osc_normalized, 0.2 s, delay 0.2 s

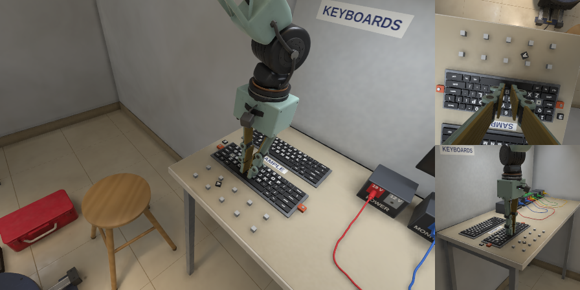R 905 -399 35, 0 0 -100, 0 100 0, 15. Base. Camera 506 -639 495, 56 52 -65, 73 -68 8

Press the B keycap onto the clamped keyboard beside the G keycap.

[0.000, 0.000, 0.044, 0.000, 0.000, 0.055, 0.87, 0.000, 0.000, 0.000]
